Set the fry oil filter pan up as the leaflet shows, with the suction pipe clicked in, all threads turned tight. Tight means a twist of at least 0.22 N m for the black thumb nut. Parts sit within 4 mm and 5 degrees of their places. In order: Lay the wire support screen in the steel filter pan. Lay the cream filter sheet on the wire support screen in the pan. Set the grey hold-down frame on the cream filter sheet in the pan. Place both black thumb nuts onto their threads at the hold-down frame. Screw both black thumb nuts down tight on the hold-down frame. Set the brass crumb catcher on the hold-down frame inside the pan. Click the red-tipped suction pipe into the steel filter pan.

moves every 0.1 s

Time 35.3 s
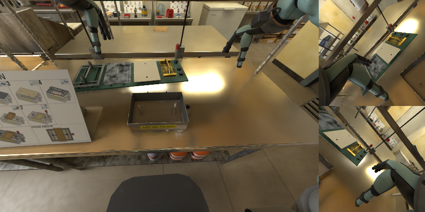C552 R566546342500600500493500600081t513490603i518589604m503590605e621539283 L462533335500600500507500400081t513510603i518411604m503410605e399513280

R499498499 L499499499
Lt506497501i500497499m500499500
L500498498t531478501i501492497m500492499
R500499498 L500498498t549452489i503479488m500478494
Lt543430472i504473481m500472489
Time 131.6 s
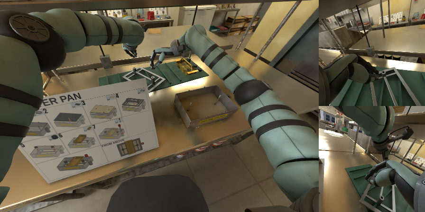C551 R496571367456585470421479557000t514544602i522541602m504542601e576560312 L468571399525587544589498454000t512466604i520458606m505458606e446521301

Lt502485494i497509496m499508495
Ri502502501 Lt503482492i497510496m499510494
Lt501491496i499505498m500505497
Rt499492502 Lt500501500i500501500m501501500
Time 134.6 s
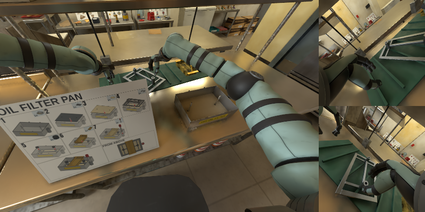C551 R495586383482598497447493585033t513517605i520562605m506562605e568554314 L440589368514598511527507404032t513483604i520438605m505438605e403514285

hold
R501499498
B502493502
B505481505
B509468509
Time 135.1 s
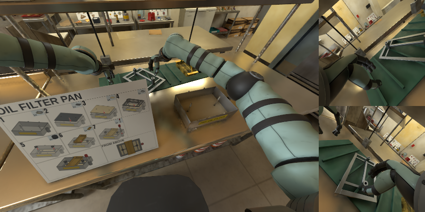C551 R496586383483598497447493585033t513517605i520562605m506562605e571554314 L441589369515598511527507404032t513483604i520438605m505438605e406514286

B513457512
B515449513
R503499500 B515445514
B515447515
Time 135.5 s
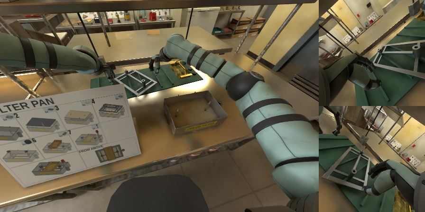C551 R495586383482598496447493585033t513517605i520562605m506562605e568554313 L440589369514598511527507404032t513483604i520438605m505438605e403514285

B514452513
B511461510
B508472508
B504486504
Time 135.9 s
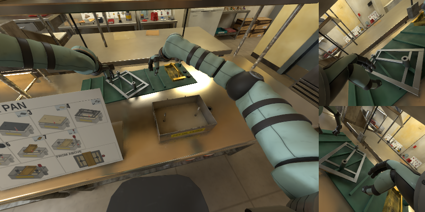C551 R494586383481598496447493585033t513517605i520562605m506562605e567554314 L439589368514598511527507404032t513483604i520438605m505438605e402514284

hold
hold
hold
hold
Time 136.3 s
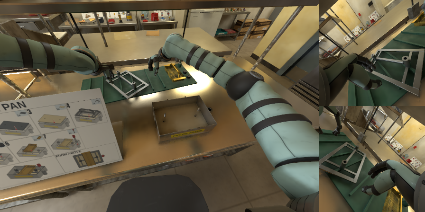C551 R495586383482598497447493585033t513517605i520562605m506562605e569554314 L440589368514598511527507404032t513483604i520438605m505438605e404514285

hold
hold
hold
hold
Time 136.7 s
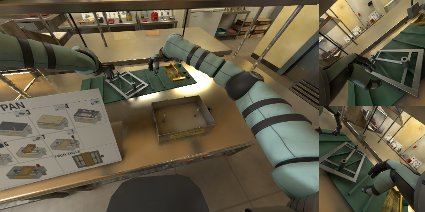C551 R495586383482598497447493585033t513517605i520562605m506562605e567554313 L440589368514598511527507404032t513483604i520438605m505438605e403514284

R492500497500502500500 L496497501
R483502496500505500500 L493497504
R471505495500508500500 L489496509499499499500
R462508494501511500500 L485494513498498499500
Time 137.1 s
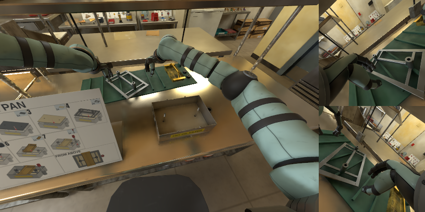C551 R487588382481598497454494588033t512517605i520562605m506562605e562553314 L437588371515598510528506404032t513483604i520438605m505438605e403515285

R458511494501511500500 L484494513499498499500
R458511494501510500500 L486495510499498499500
R465512494501507500500 L491496506
R474512495 L496496503
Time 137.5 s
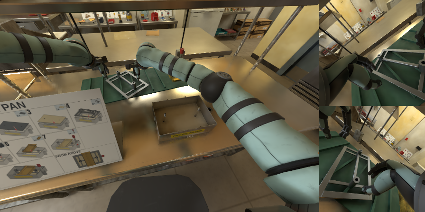C551 R470594380482598501467493594032t512517605i520562605m506562605e545554312 L431587376516598508530503405032t513483604i520438605m505438605e403517286

R483510496500501500500
R491506497
R497501498
R500499498
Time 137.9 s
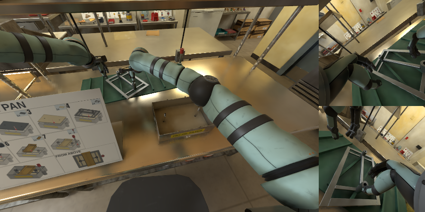C551 R464597380482598500467494594032t512517605i520562605m506562605e537555310 L430587377516598509530504405032t513483604i520438605m505438605e403517286

hold
hold
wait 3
R503498498
hold
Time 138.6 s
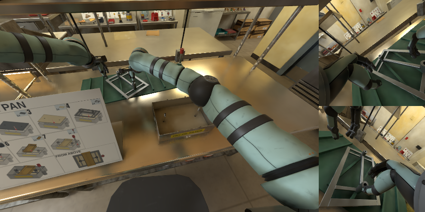C551 R464597380482598501467493594032t512517605i520562605m506562605e538555310 L430587377516598509530504405032t513483604i520438605m505438605e403517286

hold
hold
R502504499500500501500
R502510499
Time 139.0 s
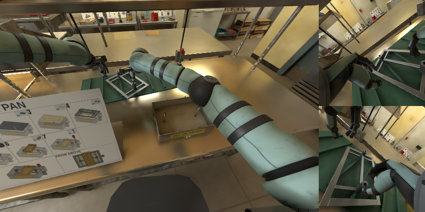C551 R464598380481598501468493594032t512517605i520562605m506562605e538556310 L430587377516598509530504405032t513483604i520438605m505438605e403517286

R502512498501500501500
R502511498
R502509498
R502507498t500504500i500498500m500497500
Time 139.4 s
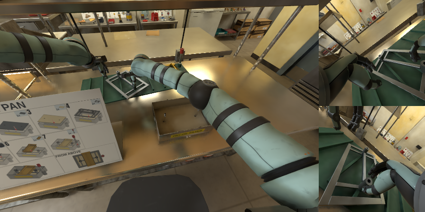C551 R464604380481598501468492594032t512517605i520562605m506562605e538559309 L430587377516598509530504405032t513483604i520438605m505438605e403517286

R502505498t500506500i500496500m500494500 L501498499
R501502498t500506500
R501501498t500506499i500496500m500494499
Rt500505499i500496500m500494499
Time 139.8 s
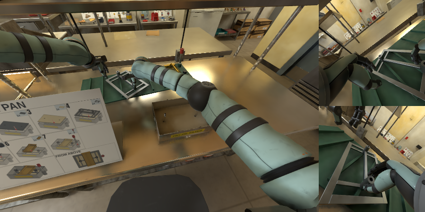C551 R464606380481598501468492594022t513523605i520558605m506556605e537560309 L430587377516598509530504405032t513483604i520438605m505438605e403517286

R502500498t500500499i500496500m500495500
Rt500499500i500496500m499500500
R501500498i500495500
Rm500501500
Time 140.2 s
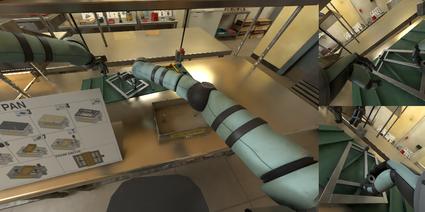C551 R464607380481598501468492594019t512522604i520553605m505554605e537561309 L430587377516598509530504405032t513483604i520438605m505438605e403517286

Ri500495500
R502498498t501505499i499498499m500498499
Rt501512497i499496498m500495498
Rt501513497i499496498m500494498
Rt501514496i499494498m500494498
Rt502516495i498492497m499493497
R502497498t502517494
